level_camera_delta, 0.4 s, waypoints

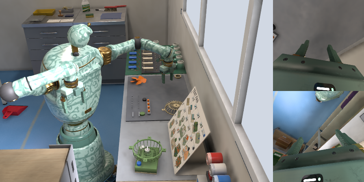R -346 836 1301, 0 100 0, 63 0 78, 110. L 185 1015 1879, 0 100 1, 82 0 58, 62. Base. Camera 1113, -2 50 86, 100 3 0

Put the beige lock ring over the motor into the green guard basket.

R500500500 L566520637501469499500 B500500500
